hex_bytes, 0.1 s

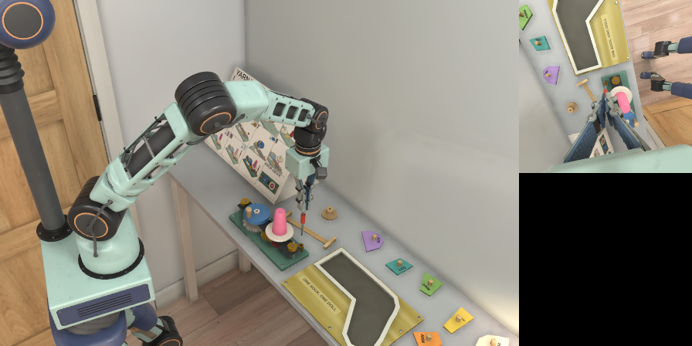R 121 980 1069, 1 100 0, -82 0 -58, 3. Base. Camera 1176, 0 63 77, 100 0 0

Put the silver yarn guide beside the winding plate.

8037FC821800800800FFF800800800
